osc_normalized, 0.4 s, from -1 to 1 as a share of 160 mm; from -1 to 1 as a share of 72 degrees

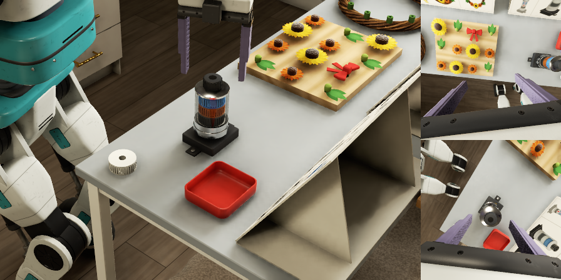R 510 -83 171, 0 0 -100, 98 20 0, 100. L 522 196 259, 0 0 -100, 0 -100 0, 128. Camera 943 -1141 889, -30 73 -61, 92 40 3

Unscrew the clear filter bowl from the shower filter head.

[0.000, -0.002, 0.001, 0.000, 0.000, -0.249, -0.56, 0.000, 0.000, 0.000, 0.000, 0.000, 0.000, -1.00]
